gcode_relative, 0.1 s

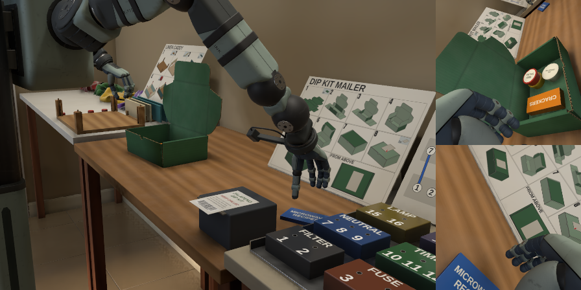R 392 -562 875, 1 0 -100, 97 24 1, 76, tips 12 -5 105, 18 83 106, 3 84 106, -11 84 102. L 356 256 981, 8 -10 -99, -57 81 -13, 20, tips 13 -23 104, 17 -55 105, 3 -56 106, -11 -56 102. Base. Camera -296 -1170 1198, 58 78 -25, 80 -60 0

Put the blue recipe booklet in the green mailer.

T1 G91 G1 X0.8 Y1.1 Z-2.8 A0.0 B0.1 C1.0 S75.5
T2 G91 G1 X0.0 Y0.0 Z0.0 A0.0 B0.0 C0.0 S19.7
